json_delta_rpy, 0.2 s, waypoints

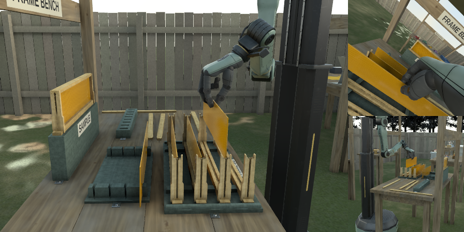R 441 277 236, 9 -3 -100, 96 -25 10, 0, tips 20 47 148, 30 64 150, 9 64 149, -14 47 73. Base. Camera 851 1151 440, -29 -92 -26, -95 30 0

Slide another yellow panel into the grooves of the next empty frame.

{"arm": {"position": {"x": 0.0, "y": 0.1, "z": -5.1}, "thumb": {"thumb_x": 1.9, "thumb_y": 13.8, "thumb_z": -5.1}, "index": {"index_x": -1.5, "index_y": -6.9, "index_z": -2.7}, "middle": {"middle_x": -1.0, "middle_y": -6.9, "middle_z": -3.3}, "ring": {"ring_x": 0.0, "ring_y": -0.1, "ring_z": 0.0}}}
